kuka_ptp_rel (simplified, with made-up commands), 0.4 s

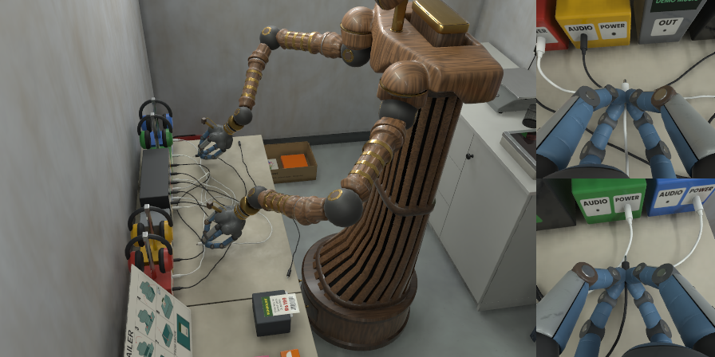R joints 52 85 -125 112 19 -60 -123, 750 -284 58, 68 -10 -72, -61 -63 -49, 4, tips 0 -11 176, 10 0 176, 2 13 178, -13 -3 177. L joints 56 83 -123 112 18 -50 -136, 755 271 58, 69 -5 -72, 46 -74 49, 4, tips 0 10 178, 10 -1 177, 2 -13 178, -12 2 178. Torso joints 414. Base. Camera 723 1539 1381, -12 -76 -63, -99 15 1

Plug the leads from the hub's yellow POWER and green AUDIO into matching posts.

R: PTP_REL {A1 0.24, A2 0.06, A3 0.16, A4 0.22, A5 -0.57, A6 0.53, A7 0.05}
R: GRIP(0.0)
R: SET_thumb({thumb_x 0.0, thumb_y -1.0, thumb_z 1.0})
R: SET_index({index_x 3.0, index_y 0.0, index_z 1.0})
R: SET_middle({middle_x -0.1, middle_y 2.0, middle_z 1.0})
R: SET_ring({ring_x -2.1, ring_y 0.1, ring_z 1.1})
L: PTP_REL {A1 0.19, A2 -0.12, A3 0.28, A4 0.18, A5 -0.39, A6 -0.49, A7 0.35}
L: GRIP(0.0)
